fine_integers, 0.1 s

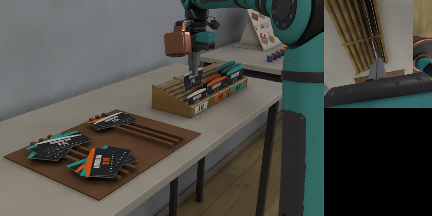R 529 -455 124, 0 0 -100, -100 6 0, 0. Camera 16 602 430, 48 -81 -34, -86 -51 2
52942,-45478,12423,21485,-22892,6,0

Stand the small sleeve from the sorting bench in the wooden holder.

52975,-45454,10470,21475,-22904,-3,50
